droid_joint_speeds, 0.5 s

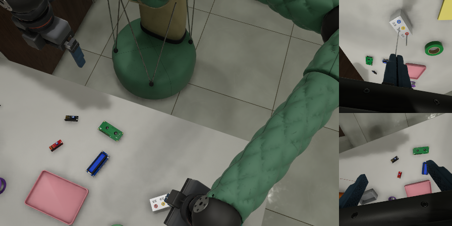R joints 112 19 -84 103 -67 97 -94, 633 111 305, 0 0 -100, 0 100 0, 110. L joints -54 120 51 84 134 -79 -80, 814 499 163, -3 -44 -90, 100 -6 0, 0. Torso joints 491. Camera 867 516 903, -33 -15 -93, -43 90 1

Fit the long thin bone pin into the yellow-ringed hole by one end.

[0.00, 0.00, 0.00, 0.00, 0.00, 0.00, 0.00, 0.00, -0.04, -0.02, 0.02, -0.03, 0.07, 0.01, -0.06, 1.00, 0.000]
